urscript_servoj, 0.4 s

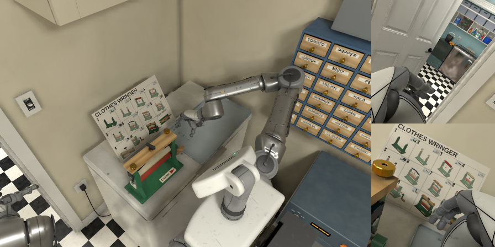R joints 110 94 -112 128 -113 41 -109, 522 -278 166, 10 18 -98, 99 3 11, 70, tips 12 8 134, 27 95 136, 7 94 136, -11 44 71. L joints 31 52 22 129 52 -93 98, 605 420 377, 62 -65 -44, -69 -72 7, 104, tips 9 10 133, 25 -112 135, 6 -113 135, -11 -113 131. Torso joints 678. Base. Camera -74 334 1124, 47 -49 -73, -71 -70 1
servoj([1.9274, 1.6489, -1.9493, 2.2316, -1.9771, 0.7073, -1.9106]) # right
rq_move(82) # right
set_thumb([0.012, 0.008, 0.134]) # right
set_index([0.027, 0.095, 0.136]) # right
set_middle([0.007, 0.094, 0.136]) # right
set_ring([-0.011, 0.044, 0.071]) # right
servoj([0.5381, 0.9017, 0.3828, 2.2482, 0.8990, -1.6314, 1.7165]) # left
rq_move(0) # left
set_thumb([0.009, 0.010, 0.133]) # left
set_index([0.025, -0.112, 0.135]) # left
set_middle([0.006, -0.113, 0.135]) # left
set_ring([-0.011, -0.113, 0.131]) # left
set_torso([0.678])
set_base([0.000, 0.000, 0.0000])

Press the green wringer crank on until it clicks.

servoj([1.9313, 1.6596, -1.9497, 2.2161, -1.9478, 0.7003, -1.9485]) # right
set_thumb([0.011, 0.008, 0.134]) # right
set_index([0.026, 0.094, 0.136]) # right
set_ring([-0.011, 0.043, 0.071]) # right
